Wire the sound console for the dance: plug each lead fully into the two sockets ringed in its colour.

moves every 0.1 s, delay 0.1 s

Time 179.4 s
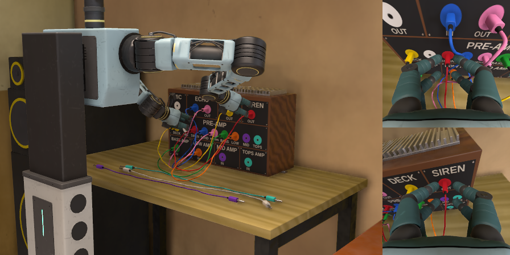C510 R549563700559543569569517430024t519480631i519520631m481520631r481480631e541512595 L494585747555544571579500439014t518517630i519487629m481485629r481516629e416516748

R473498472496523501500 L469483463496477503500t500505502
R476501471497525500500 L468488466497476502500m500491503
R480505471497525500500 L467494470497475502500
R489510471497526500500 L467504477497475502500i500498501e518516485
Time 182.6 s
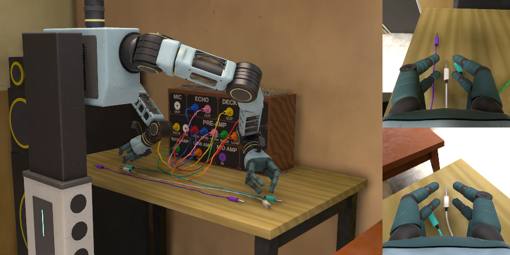C510 R560612620518557420403500477024t519480631i519520631m481520631r481480631e539531606 L440612718437557552564500577024t518520631i519480631m481480631r481520631e431534733

hold
R499504500 L499505500
R499510500500501500500 L499511500
R499517500 L499518500
R498521500 L499521501
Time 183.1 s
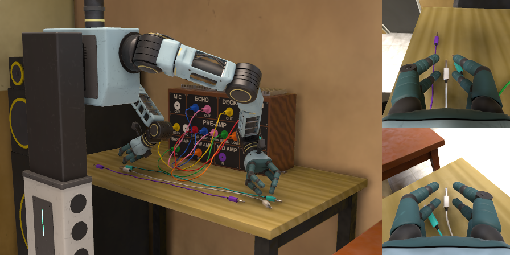C510 R560613620519557420403500477024t519480631i519520631m481520631r481480631e539531607 L440612718437557552564500577024t518520631i519480631m481480631r481520631e431535732

R498518500 L499519500500500499500
R498513500t500505500i500494500m500496500r500505500 L499514500t500495500i500505500m500505500r500495500
R499507500 L498508500
Rt500505500i500494500m500496500r500505500 L498504500t500494500i500505500r500495500
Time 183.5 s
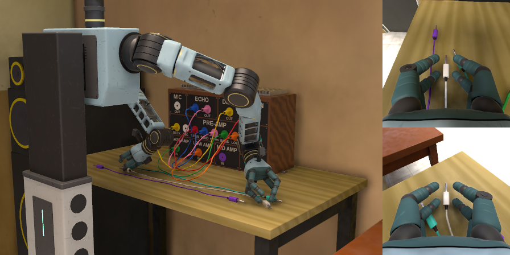C510 R560620620518557420402500478022t519481631i519519631m481519631r481481631e538535610 L440619718436557552563500577022t518519631i519481631m481481631r481519631e431539729

R499501500t500505500i500494500m500496500r500505500 L499502500t500494500i500505500m500505500r500495500
Rt500505500i500494500m500496500r500505500 Lt500495500i500505500m500505500r500495500
Rt500505500i500494500m500496501r500505500 Lt500494500i500505500m500505500r500495500
R498499500t500505500i500494500m500496500r500506500 L499499499t500494500i500505500m500499500r500500499
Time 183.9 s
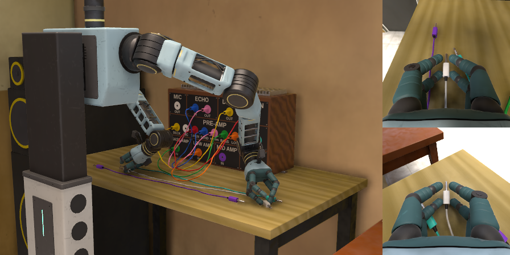C510 R560621620518557420402500478008t519487631i519512631m481515631r481486631e538536611 L440621718437557552563500577008t518512631i519487631m481486631r481514631e431540729

R498495502t500505500i500494500m500501500r500501500 L501495498t500494500i500505500
R497490505t500498500i500503500m500497500r500503499e503493503 L503490497t500503500i500499500m500503499r500498499
R495482509500498499500t500497500m500496499 L505483499500503500500r500497500
R492476513501494498500r500503498 L505478502500506500500e505484505
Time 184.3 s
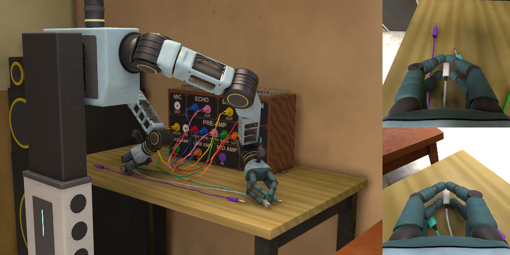C510 R560620620518557420402500478000t519492631i519506632m481515632r481486632e538535611 L440620718437558552564500577000t518506632i519491631m481485632r481514631e431539729

R487470517501488497500m500495499r500504499 L504474510500512500500m500504500r500497500
R483467519502483496500r500504499 L503473517500518500500m500504499r500496499
R480466521503479495500r500505499 L502472524500522500500m500505499
R479466521504477495500m500495498r500505498 L501472527499524500500r500495499
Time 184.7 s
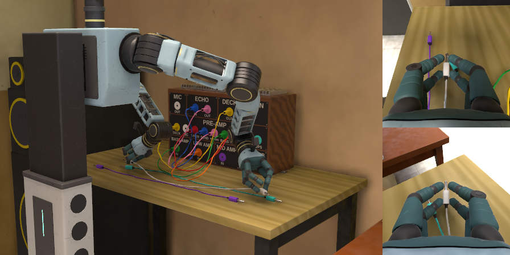C510 R557611626529558424406503467006t519489631i519511631m481513632r481486632e540530609 L443611720444558559572500569006t518511631i519489631m481487632r481514632e432533732

R479466522504476495500r500506498 L502472529500524501500
R479466522504476495500m500494498 L503472530500525501500m500505498r500494498
R479466522504477496500m500494498r500507497 L504471532501525501500m500506498
R478467523504477496500 L504471534501525501500r500494498
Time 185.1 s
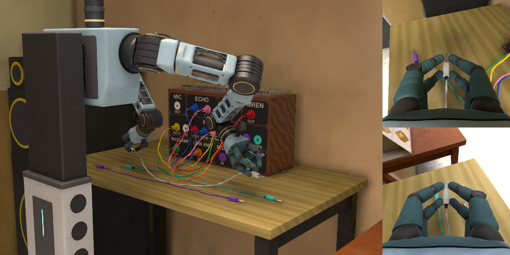C510 R552601632549559436417510446006t519489631i519511631m481513632r481487632e541525607 L444603729460558571587500549006t518511631i519489631m481487632r481513632e430521738

R473471529504477496500e503486517 L504471534501524501500r500494498
R468476536504477496500m500493497r500507497e502483535 L504471535501524501500m500507497r500493497
R463480543503478497500r500508497e499481552 L504472535501524501500
R459484548503478498500e494482560 L504472536501524501500
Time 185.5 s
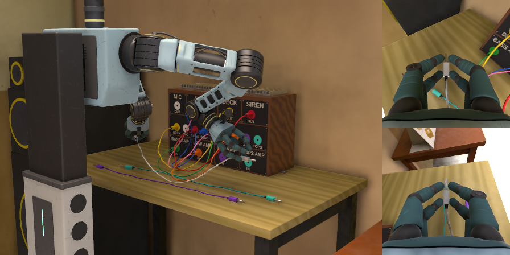C510 R544590642567560455435517426006t519489631i519511631m481513632r481487631e542520611 L446593741482558580598501521006t518511631i519489631m481487632r481513632e424508744

R457485551503478498500m500492497e488484564 L504472535502525501500m500508497r500492497e464463513
R456486551503478498500e483487562 L504471535502525501500e452470516
R456486551504478498500r500509497e477484561 L504471534502525501500e437480519
R456487551504479499500m500491497e471476561 L504471534501524501500e422492519
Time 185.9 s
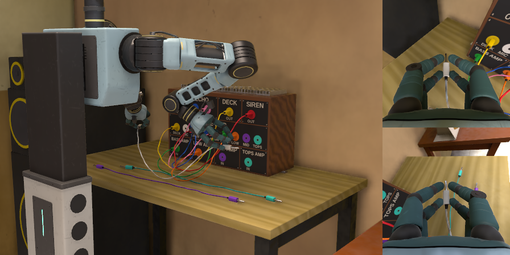C510 R531585659578559477457521412006t519489631i519511631m481513632r481487631e539515632 L448584753505557582600502493006t518511631i519489631m481487632r481513632e412494748

R456487551504479499500e464467560 L504471534501524500500m500509497r500491497e411503515
R457487551504479499500r500509497e457461556 L504472534502524500500m500509496r500491496e409510508
R457486551504478500500m500490496r500510496e456465547 L503476529503521500500e421513501
R457487551504478500500e461475535 L502481521502516500500m500510496r500490496e440513497
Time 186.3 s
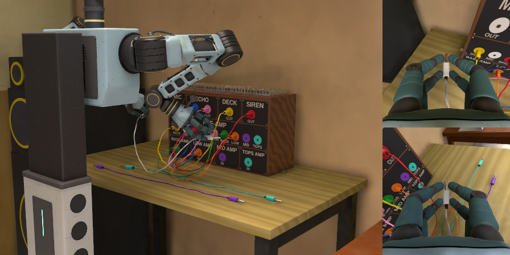C510 R514580679582557502484527405006t519489631i519511631m481513632r481487631e527506652 L451573766530556577592504462006t518511631i519489631m481487632r481513632e385493753

R458487550504478501500 L502488512502510499500e463511496
R459487550504478501500r500511496 Le480509498
R460487551504478501500m500489496
R459487552505478501500 L500499499500500500500r500489496
